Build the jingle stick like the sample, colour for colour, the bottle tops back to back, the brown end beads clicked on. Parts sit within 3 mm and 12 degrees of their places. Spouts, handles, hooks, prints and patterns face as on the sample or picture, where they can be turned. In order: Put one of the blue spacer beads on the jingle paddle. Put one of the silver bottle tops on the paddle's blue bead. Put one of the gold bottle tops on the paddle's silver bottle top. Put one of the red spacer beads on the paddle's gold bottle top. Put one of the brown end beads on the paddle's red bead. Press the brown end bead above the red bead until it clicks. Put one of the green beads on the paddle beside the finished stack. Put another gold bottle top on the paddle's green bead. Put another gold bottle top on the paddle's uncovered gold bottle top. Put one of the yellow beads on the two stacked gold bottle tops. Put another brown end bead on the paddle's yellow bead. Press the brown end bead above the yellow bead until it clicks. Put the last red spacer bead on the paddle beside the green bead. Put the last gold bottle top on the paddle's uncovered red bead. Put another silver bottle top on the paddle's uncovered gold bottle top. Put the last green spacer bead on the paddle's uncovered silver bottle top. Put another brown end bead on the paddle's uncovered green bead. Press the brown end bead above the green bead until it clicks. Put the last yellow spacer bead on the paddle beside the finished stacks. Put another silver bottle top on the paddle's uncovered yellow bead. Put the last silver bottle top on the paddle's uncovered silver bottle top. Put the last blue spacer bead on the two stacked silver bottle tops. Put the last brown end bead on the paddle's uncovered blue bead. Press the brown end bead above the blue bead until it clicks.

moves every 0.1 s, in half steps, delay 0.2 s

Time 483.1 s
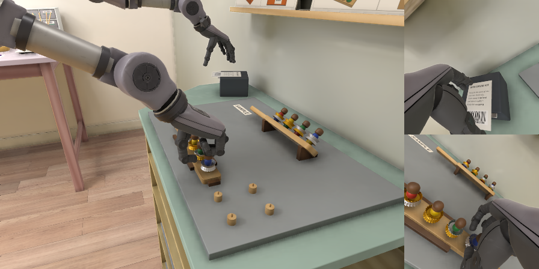C527 R497576371503600499595497532016t516525608i523568610m505544567r489540566l473538559e403488351 L513555516500600500410500456096t515512623i526395624m505394625r484394622l460398603e409489505

R481464514t500489507i501511507m500501511
R474444525t500488511i501511511m500500503
R465432530t500488513i501511513m500500496
R456424535t500489510i501510509m500500492
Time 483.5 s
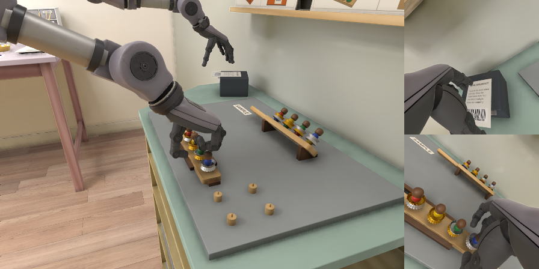C527 R494572372500600499595501531031t516515611i524579612m505543581r489540566l473538559e402484347 L512556516500600500410500456096t515512623i526395624m505394625r484394622l460398603e409489505

R455422537t500491505i501508504
R458428534t500490501i501509501
R460432533t500489500i501510500
R465446530t500490499i501510499
